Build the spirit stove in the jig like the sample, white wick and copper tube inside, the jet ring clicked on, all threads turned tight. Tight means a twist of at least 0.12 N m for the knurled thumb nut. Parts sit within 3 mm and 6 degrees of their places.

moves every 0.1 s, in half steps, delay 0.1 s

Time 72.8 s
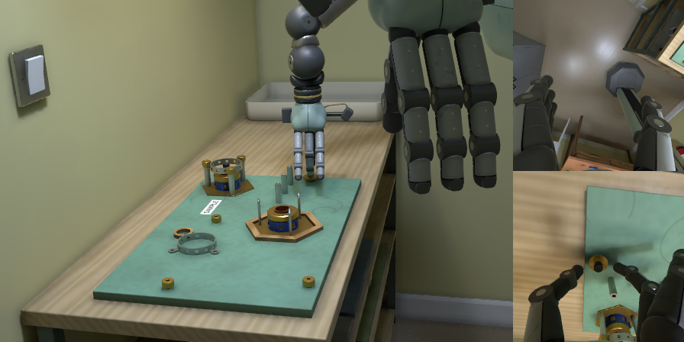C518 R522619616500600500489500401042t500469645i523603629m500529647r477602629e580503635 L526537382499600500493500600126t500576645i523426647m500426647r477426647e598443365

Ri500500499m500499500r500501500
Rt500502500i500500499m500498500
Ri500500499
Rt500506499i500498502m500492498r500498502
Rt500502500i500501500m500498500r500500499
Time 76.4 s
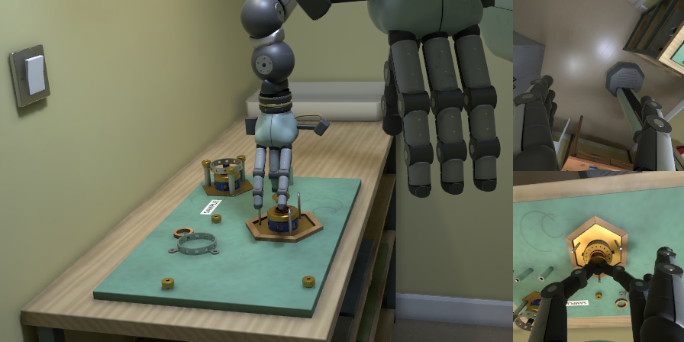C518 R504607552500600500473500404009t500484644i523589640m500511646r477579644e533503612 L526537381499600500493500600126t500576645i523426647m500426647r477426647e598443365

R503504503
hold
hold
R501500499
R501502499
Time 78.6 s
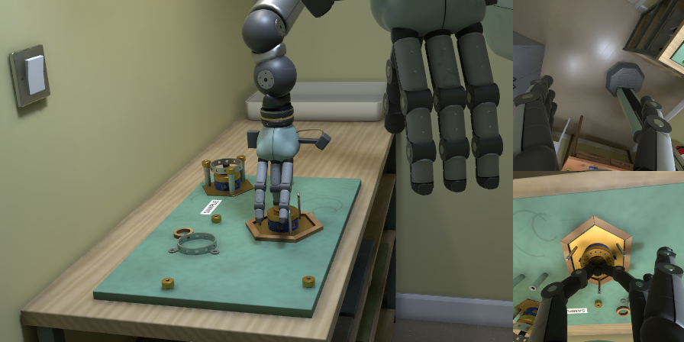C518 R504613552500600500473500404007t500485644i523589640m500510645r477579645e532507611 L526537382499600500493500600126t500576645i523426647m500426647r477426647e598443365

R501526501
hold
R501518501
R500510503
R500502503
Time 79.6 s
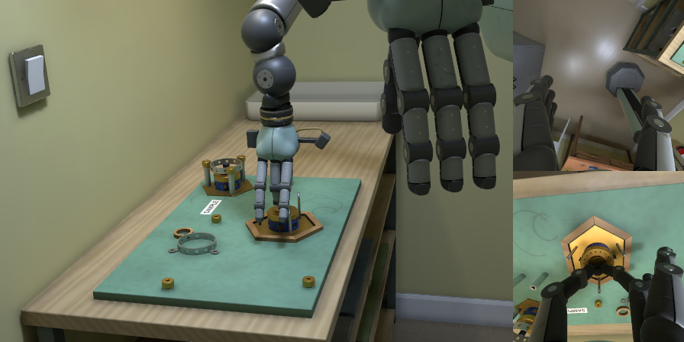C518 R504613552500600500473500404008t500485644i523589640m500511646r477578645e532507611 L526537382499600500493500600126t500576645i523426647m500426647r477426647e598443365

Rt500515494m500477489
Rt500505498m500492497
R501498501t500499500m500499500
Rm500501500
Rt500499500
Rm500501499
Rt500497499m500502499
Rt500494500i500504497m500507500r500508496
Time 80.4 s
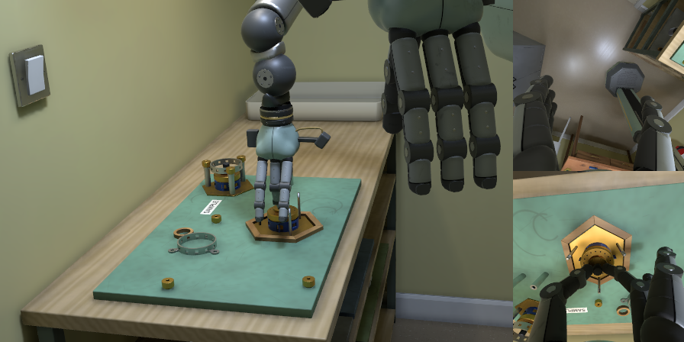C518 R504613552500600500473500404012t500483645i523589640m500513646r477578645e532506611 L526537382499600500493500600126t500576645i523426647m500426647r477426647e598443365

Rt500493500i500507495m500508500r500514492
Rt500496501i500507495m500506501r500514492
Ri500508494r500513491
Rt500501500r500512491
Rt500501500i500505496r500510492
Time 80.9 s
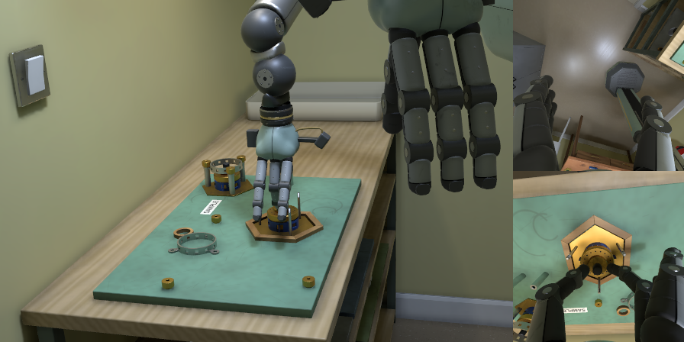C518 R504613552500600500473500404026t500477645i523596635m500520646r477592638e532506611 L526537382499600500493500600126t500576645i523426647m500426647r477426647e598443365

Ri500504496
Ri500504497
R503496500t500499500m500501500
R501482499r500501499
R500466503500498500500
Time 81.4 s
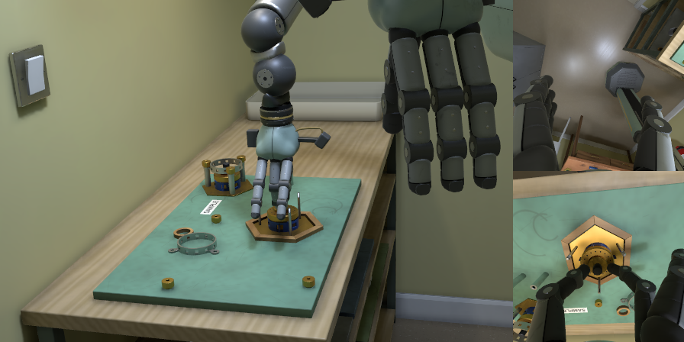C518 R504613552500600500473500404025t500478645i523602630m500521647r477602630e532506611 L526537382499600500493500600126t500576645i523426647m500426647r477426647e598443365

R501458517500484500500
R502458534500466500500
R502470561500440500500e540472536
R502484582500418500500
R501496592499404499500
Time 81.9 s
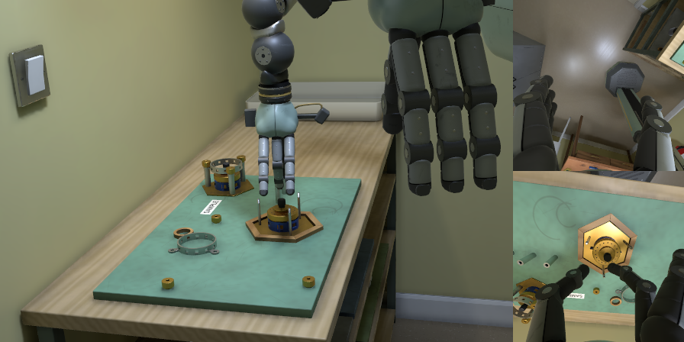C518 R504603562500600500506500400027t500477645i523602629m500522647r477602629e541500619 L526537382499600500493499600126t500576645i523426647m500426647r477426647e598443365

R501506592499400499500
R502520585500410500500
R502528574500424500500
R501532547500448500500
R501528523501472501500
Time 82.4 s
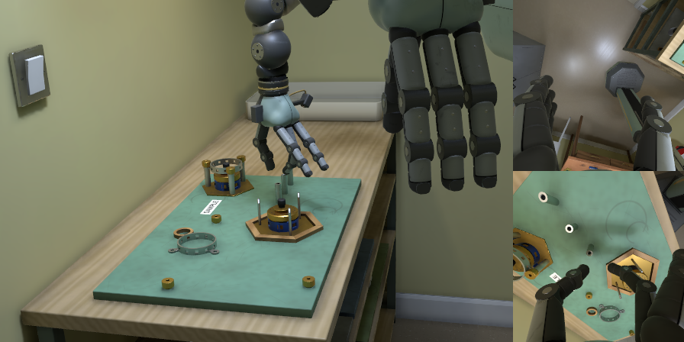C518 R504606583500600499572499431027t500477645i523602629m500522647r477602629e552501626 L526537382499600500493500600126t500576645i523426647m500426647r477426647e598443365

R500516506501488501500
hold
hold
hold
hold
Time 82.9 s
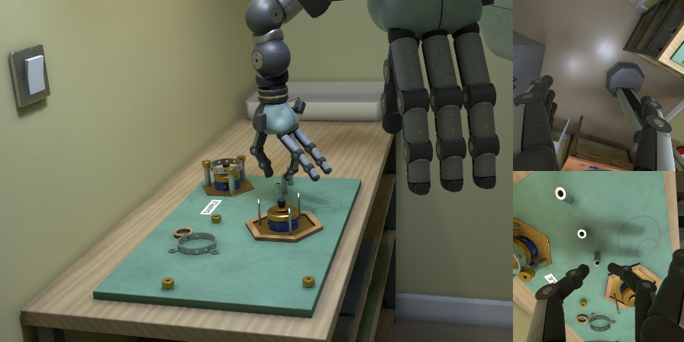C518 R504611585500600500581500441027t500477645i523602629m500522647r477602629e553502626 L526537382499600500493500600126t500576645i523426647m500426647r477426647e598443365

hold
R501510501
R500520503e487498494
R500526503e484502491
R499522501
R503514500
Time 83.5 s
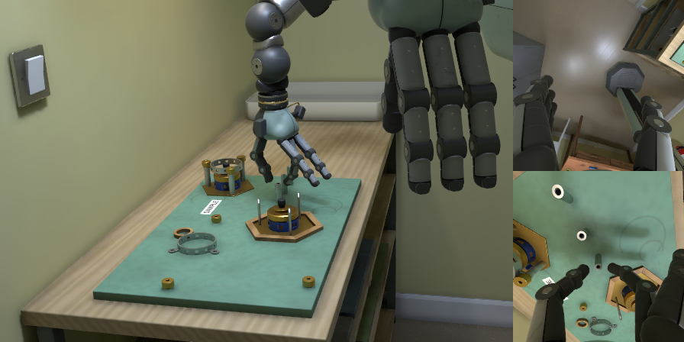C518 R503614586500600500581500441027t500477645i523602629m500522647r477602629e551502625 L526537382499600500493500600126t500576645i523426647m500426647r477426647e598443365

hold
hold
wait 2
R501500499t500503500m500496500
R501502499t500505500m500495500
Rm500495500
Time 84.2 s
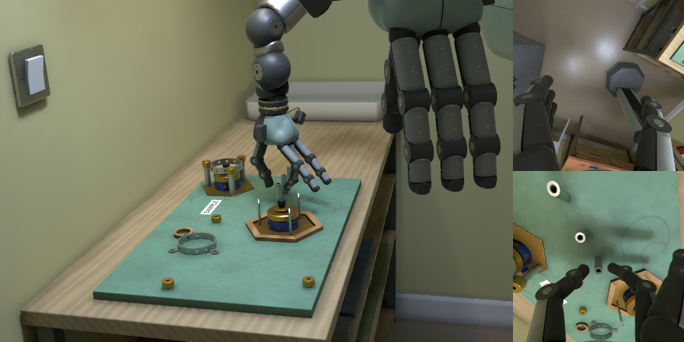C518 R503616586500600500581500441025t500478645i523602629m500520647r477602629e550503625 L526537382499600500493500600126t500576645i523426647m500426647r477426647e598443365

Rt500505500m500495500
Rt500505500m500495500
Rt500505500m500495500
Rt500505500m500495500
Rt500505500m500495500
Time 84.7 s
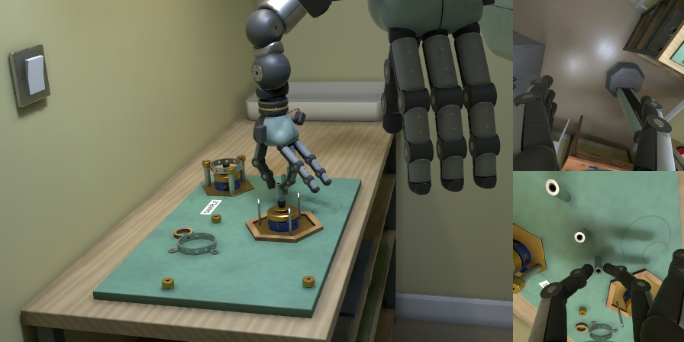C518 R503617586500600500581500441011t500484645i523602629m500513647r477602629e550503625 L526537382499600500493500600126t500576645i523426647m500426647r477426647e598443365

Rt500501500m500498499
Rt500503498i500498502m500493497r500498502
Rt500504498i500494505m500491496r500494505
R501496501t500506497m500490496
R503480500t500506498i500494505m500491497r500494505
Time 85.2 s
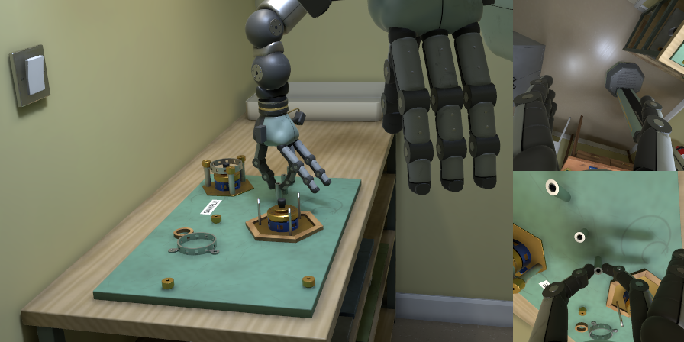C518 R503617586500600500581500441008t500486645i523601631m500512647r477601631e550503625 L526537382499600500493500600126t500576645i523426647m500426647r477426647e598443365

R504460496i500494505r500494505
R509442478500506500500i500493505r500493505
R517432456500512500500i500495504r500493505
R526436432500516500500
R532448416500516500500i500498501r500495503
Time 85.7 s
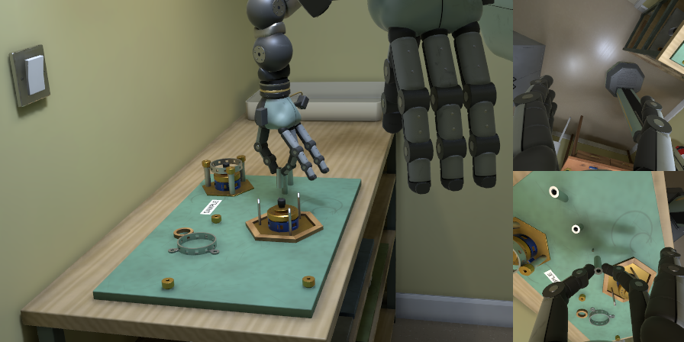C518 R505605581500600500578500438008t500486645i523591638m500511647r477591638e553500626 L526537382499600500493500600126t500576645i523426647m500426647r477426647e598443365

R532466413500516500500i500500499e457486476 Le497500500
R528486426500514500500e453490469
R520506451i500497501r500497502
R513522477499504499500i500493504
R507518493
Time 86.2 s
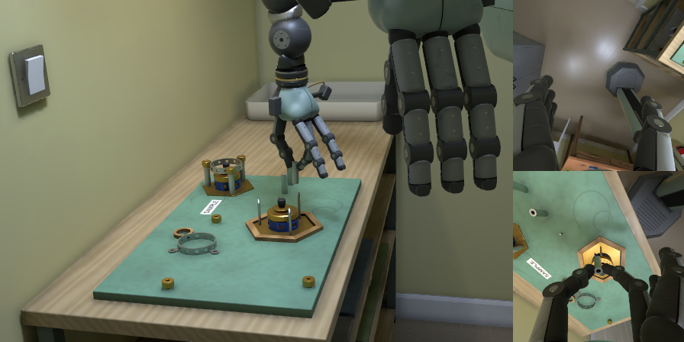C518 R512599561499600500570501428008t500486645i523589639m500511647r477586642e543499620 L526537381499600500493500600126t500576645i523426647m500426647r477426647e598443365

hold
hold
hold
R501500501498500496500
R502500504495500493500i500499501r500501499
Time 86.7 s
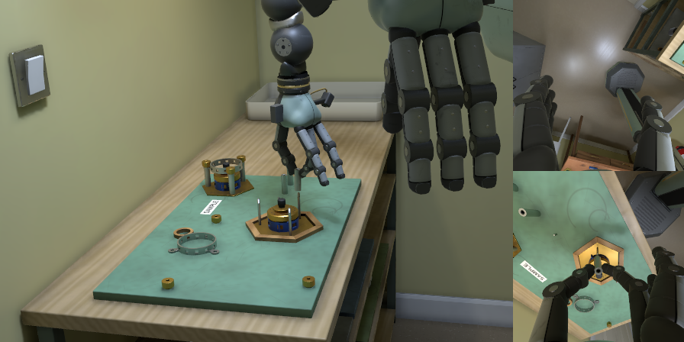C518 R513601561500600500569500428008t500486645i523583643m500511647r477584643e543499620 L526537382499600500493500600126t500576645i523426647m500426647r477426647e598443365

R502502504
R502504504499500499500
R501506501r500499500
R503506500
R503508500i500501499r500497501
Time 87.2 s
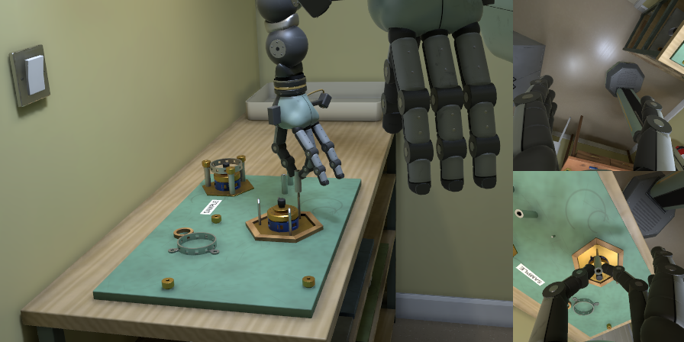C518 R512602561503600497569496428008t500486645i523582643m500511647r477585642e543499621 L526537382499600500493500600126t500576645i523426647m500426647r477426647e598443365

R501508501
hold
Ri500499500
hold
hold
R503520500
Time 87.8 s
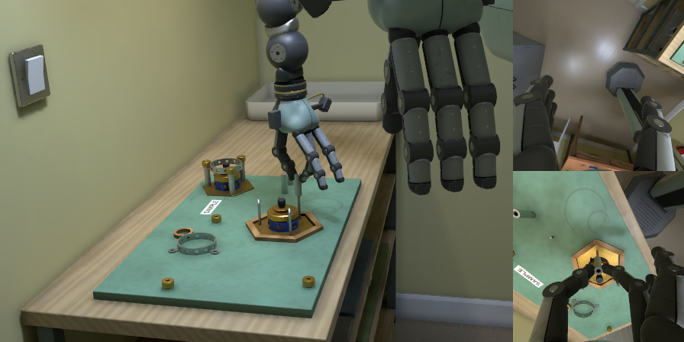C518 R512604561503600498569496428008t500486645i523582643m500511647r477582643e543500620 L526537382499600500493500600126t500576645i523426647m500426647r477426647e598443365

R503542500
R503552500
R501548501
R501530501
R501512501
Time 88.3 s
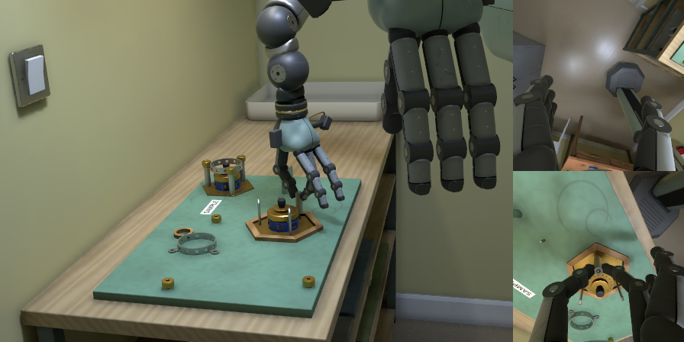C518 R512615561504600497569496428008t500486645i523582643m500511647r477582643e540505618 L526537382499600500493500600126t500576645i523426647m500426647r477426647e598443365

R503502500
hold
hold
hold
R501500501t500503499m500495498
Rt500500499m500499500
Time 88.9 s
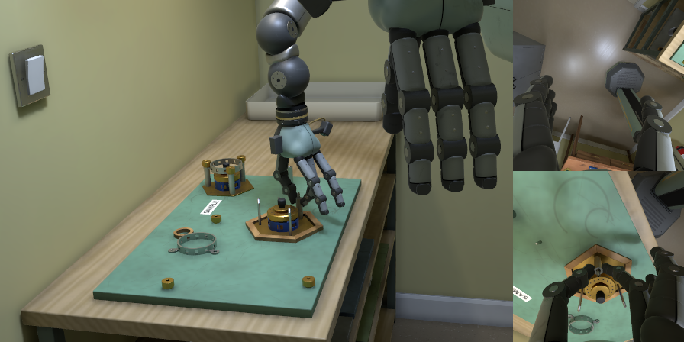C518 R512616561503600497569496428008t500486645i523582643m500511647r477582643e540506618 L526537382499600500493500600126t500576645i523426647m500426647r477426647e598443365

Rt500499500m500501500
Rt500499500
Rt500499500m500501500
Rt500498500m500501500
Rt500494500i500501499m500506500r500501499
Rt500494500i500511494m500507499r500510494
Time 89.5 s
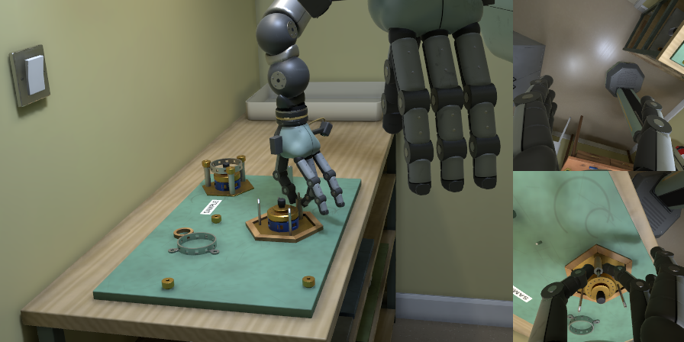C518 R512616561503600497569496428012t500484645i523582643m500514647r477582643e540506618 L526537382499600500493500600126t500576645i523426647m500426647r477426647e598443365

Ri500513492m500505499r500515491
Rt500498500i500513492m500503500r500515491
Ri500511492
Ri500508494r500507494
Ri500507495r500505496
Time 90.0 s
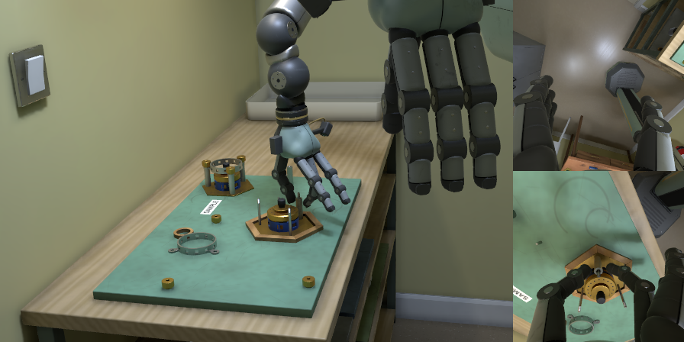C518 R512616561503600497569496428023t500479645i523598632m500520647r477598633e540506618 L526537382499600500493500600126t500576645i523426647m500426647r477426647e598443365

hold
hold
R503482500t500498500m500502500
R502464504500502500500
R498454520500508500500
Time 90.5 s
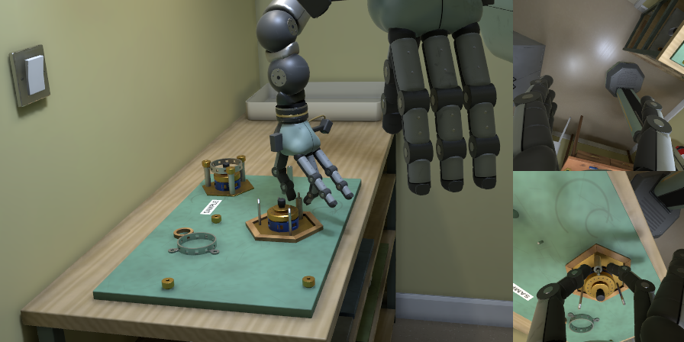C518 R512612562503600497569496427025t500478645i523603629m500521647r477602630e542504619 L526537382499600500493500600126t500576645i523426647m500426647r477426647e598443365

R497454540501516501500r500500499e531474522
R493464568501526501500
R490476590501536501500r500501499
R489490603504542501500
R486498603504542501500
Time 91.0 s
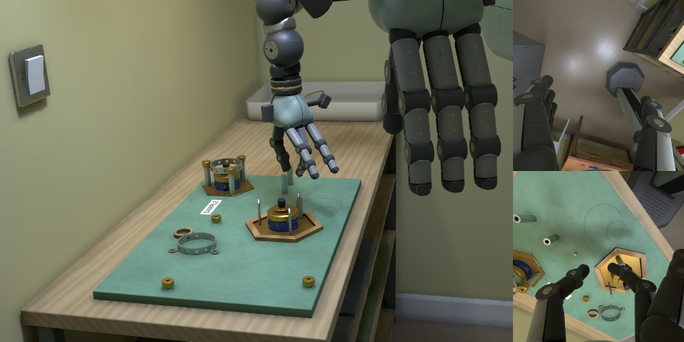C518 R510604578502600498550497414027t500477645i523603629m500522647r477603629e553500626 L526537382499600500493500600126t500576645i523426647m500426647r477426647e598443365

R489508594503536503500
R491518583503532503500
R495526554503520503500
R499528526501510501500
R502516507
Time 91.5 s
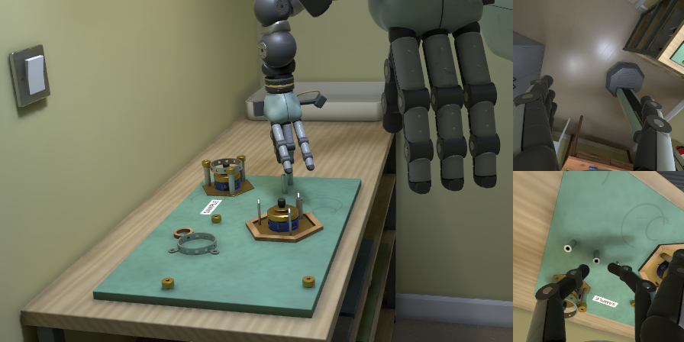C518 R507609599500600500525500403027t500477645i523602629m500522647r477603629e564502631 L526537382499600500493500600126t500576645i523426647m500426647r477426647e598443365

R503504500
hold
hold
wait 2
R500510500
R500520500
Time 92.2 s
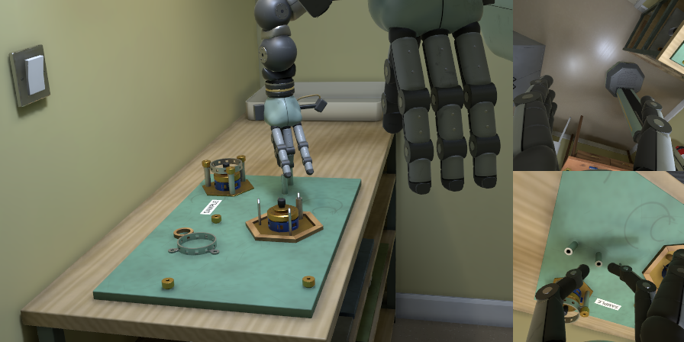C518 R507611599500600500524500403027t500477645i523602629m500522647r477603629e563502631 L526537382499600500493500600126t500576645i523426647m500426647r477426647e598443365

R501524499
R501522499
R503514500
R503504500
hold
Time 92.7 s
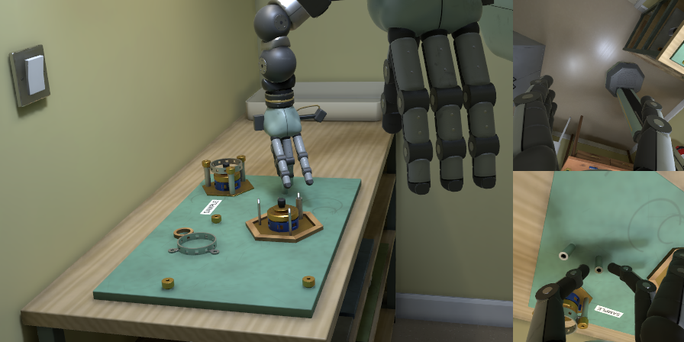C518 R507616599500600500524500403027t500477645i523602629m500522647r477603629e561504630 L526537382499600500493500600126t500576645i523426647m500426647r477426647e598443365

hold
hold
R501500499t500502500m500498500
Rt500505500m500494500
hold
Rt500505500m500494500
